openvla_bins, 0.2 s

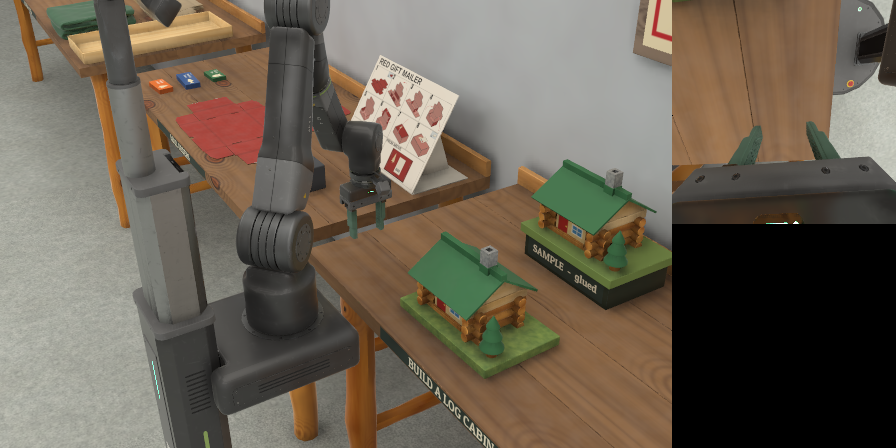R 71 10 1858, 5 86 50, -87 29 -41, 60. Base. Camera 1036, -4 -86 -50

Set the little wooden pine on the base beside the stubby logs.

done
